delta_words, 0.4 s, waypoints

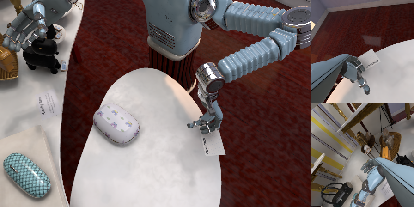R -345 463 530, -3 23 -97, -90 42 12, 108, tips 16 23 126, 25 155 127, 7 155 127, -11 156 122, -28 156 103. L 180 780 436, -64 75 -18, -74 -66 -12, 61, tips 16 -50 128, 25 -127 128, 6 -128 128, -11 -126 122, -28 -129 106. Camera 842, 2 82 57, 100 -3 0

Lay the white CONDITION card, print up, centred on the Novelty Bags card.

R right 1 up 1 tipaway 0 L right 82 up 8 away 29 tipnear 3 ccw 7 tipleft 15 close 27t500486499i500512500m500513500r500512500l500511500
